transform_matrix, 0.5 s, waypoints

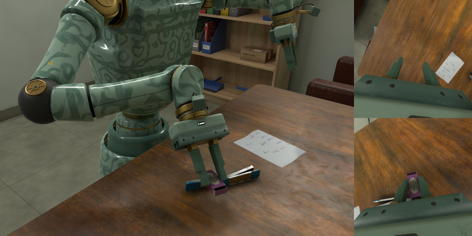R 557 -335 55, 63 -32 -71, -46 -89 -1, 28. L 509 160 159, 35 4 -94, 25 -97 5, 52. Camera 818 -778 445, -56 70 -45, 78 63 1
right matrix: 0.626 -0.456 0.633 0.557 -0.327 -0.890 -0.318 -0.335 0.708 -0.008 -0.706 0.055; gripper: 0.028
left matrix: 0.903 0.254 0.345 0.509 0.257 -0.966 0.038 0.160 0.343 0.054 -0.938 0.159; gripper: 0.052

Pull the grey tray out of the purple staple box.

right matrix: 0.694 0.172 0.700 0.542 0.114 -0.985 0.129 -0.237 0.711 -0.010 -0.703 0.078; gripper: 0.026
left matrix: 0.784 0.618 0.055 0.524 0.620 -0.777 -0.112 0.013 -0.026 0.122 -0.992 0.144
